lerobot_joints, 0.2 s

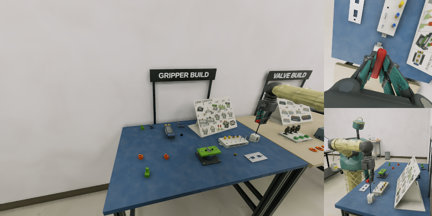R joints 129 56 41 57 -64 -90 72, 801 -737 173, -1 0 -100, 98 18 0, 19. Torso joints 525. Base. Camera 143 -4 560, 92 -3 -39, -3 -100 0
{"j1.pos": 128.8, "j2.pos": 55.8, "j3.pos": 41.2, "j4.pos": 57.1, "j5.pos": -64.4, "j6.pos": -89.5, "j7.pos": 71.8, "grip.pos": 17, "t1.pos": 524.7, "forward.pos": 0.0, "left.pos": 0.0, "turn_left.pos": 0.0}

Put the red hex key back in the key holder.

{"j1.pos": 128.8, "j2.pos": 55.9, "j3.pos": 41.1, "j4.pos": 57.2, "j5.pos": -64.5, "j6.pos": -89.3, "j7.pos": 71.8, "grip.pos": 0, "t1.pos": 524.7, "forward.pos": 0.0, "left.pos": 0.0, "turn_left.pos": 0.0}
